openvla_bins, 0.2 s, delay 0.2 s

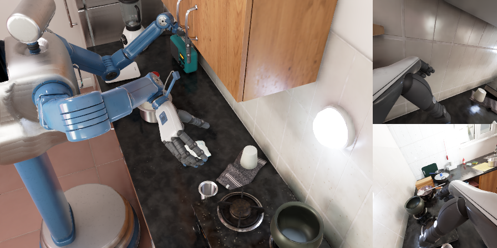R 61 61 1335, 80 49 34, -11 69 -71, 136, tips 21 -15 175, 30 148 177, 6 149 178, -18 150 173, -40 147 146. L 89 -359 1944, 34 94 -3, -94 34 0, 136, tips 21 15 175, 30 -148 177, 6 -149 178, -18 -150 173, -40 -147 146. Camera 1406, -3 -72 -70

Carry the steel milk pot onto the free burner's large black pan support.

129 138 132 150 138 130 255 128 128 128 128 128 128 128 128 128 128 128 128 128 128 128 128 128 128 128 128 128 255 128 128 128 128 128 128 128 128 128 128 128 128 128 128 128
